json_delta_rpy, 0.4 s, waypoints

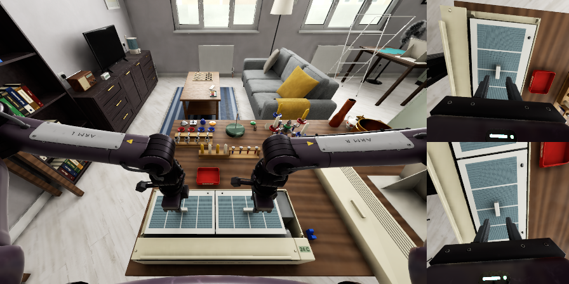R 348 -154 215, 0 -1 -100, 100 -4 0, 36. L 348 126 218, 0 0 -100, 100 0 0, 36. Base. Head 0 45. Camera 137 1 753, 70 0 -71, 0 -100 0

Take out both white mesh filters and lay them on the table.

{"right": {"position": {"x": -1.1, "y": 15.3, "z": 3.0}, "rotation": {"roll": 0.5, "pitch": 0.0, "yaw": 2.5}}, "left": {"position": {"x": -0.4, "y": -0.4, "z": 0.4}}, "base": {"forward": 0.1, "left": -0.1, "turn_left": 0.0}}
